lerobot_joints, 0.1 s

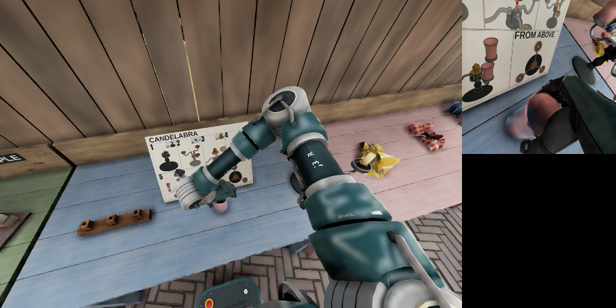R joints 95 13 -126 114 -111 92 -14, 424 -48 82, 0 0 -100, 49 -87 0, 74, tips 15 3 125, 21 91 126, 4 92 126, -13 91 122, -28 93 108. Torso joints 760. Base. Camera 131 -22 661, 66 -17 -74, -25 -97 0
{"j1.pos": 95.1, "j2.pos": 13.0, "j3.pos": -125.9, "j4.pos": 113.9, "j5.pos": -110.8, "j6.pos": 92.2, "j7.pos": -14.0, "grip.pos": 77, "thumb_x.pos": 15.2, "thumb_y.pos": 2.6, "thumb_z.pos": 124.6, "index_x.pos": 21.3, "index_y.pos": 90.8, "index_z.pos": 125.5, "middle_x.pos": 3.8, "middle_y.pos": 92.1, "middle_z.pos": 125.7, "ring_x.pos": -12.7, "ring_y.pos": 91.2, "ring_z.pos": 121.5, "little_x.pos": -27.6, "little_y.pos": 93.0, "little_z.pos": 107.9, "t1.pos": 760.3, "forward.pos": 0.0, "left.pos": 0.0, "turn_left.pos": 0.0}

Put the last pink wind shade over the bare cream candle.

{"j1.pos": 95.2, "j2.pos": 13.0, "j3.pos": -125.8, "j4.pos": 114.0, "j5.pos": -110.7, "j6.pos": 92.3, "j7.pos": -14.1, "grip.pos": 58, "thumb_x.pos": 15.2, "thumb_y.pos": 13.3, "thumb_z.pos": 124.6, "index_x.pos": 21.3, "index_y.pos": 79.6, "index_z.pos": 125.5, "middle_x.pos": 3.8, "middle_y.pos": 80.8, "middle_z.pos": 125.8, "ring_x.pos": -12.7, "ring_y.pos": 79.5, "ring_z.pos": 121.6, "little_x.pos": -27.6, "little_y.pos": 81.7, "little_z.pos": 109.3, "t1.pos": 760.3, "forward.pos": 0.0, "left.pos": 0.1, "turn_left.pos": 0.0}
